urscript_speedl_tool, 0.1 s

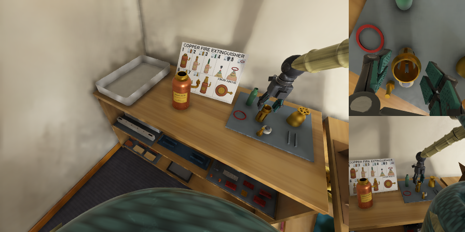R 491 541 555, 0 100 0, 98 0 -20, 65. Camera 656, 0 74 67, 100 0 0

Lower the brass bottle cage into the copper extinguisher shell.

speedl(in_tool([-0.002, -0.001, 0.004, 0.01, -0.02, 0.00]), a=5)
rq_move(177)
